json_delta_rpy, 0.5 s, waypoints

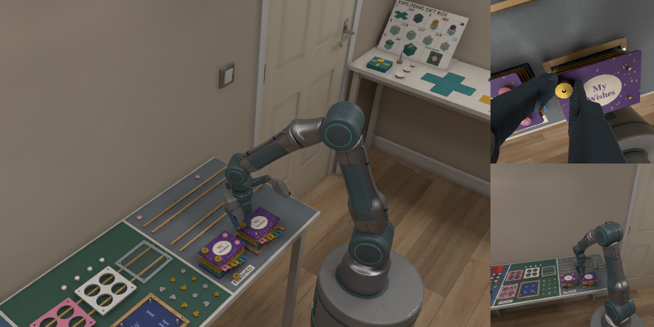R 446 -41 879, -11 -9 -99, -79 -59 14, 22. Base. Camera 90 1227 2148, 22 -76 -61, -95 -31 4

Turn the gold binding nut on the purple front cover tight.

{"arm": {"position": {"x": -2.5, "y": 5.1, "z": -0.1}, "rotation": {"roll": 0.6, "pitch": -0.4, "yaw": -30.7}, "grip": 0.23}, "base": {"forward": 0.1, "left": -1.2, "turn_left": 0.0}}
